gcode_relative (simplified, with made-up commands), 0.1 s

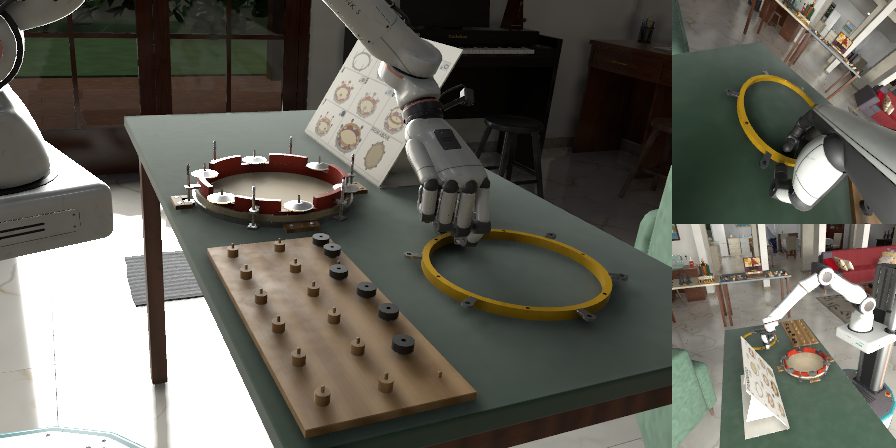R 646 -316 3, 0 1 -100, -23 -97 -1, 12, tips 25 43 155, 25 90 157, 9 61 104, -14 57 91, -31 57 81. Base. Camera -146 -936 426, 61 69 -38, 76 -64 6

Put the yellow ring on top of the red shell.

G91 G1 X0.6 Y0.4 Z-1.0 A0.0 B0.0 C-0.3 S11.1
M100 (index) -0.4 -1.2 0.0
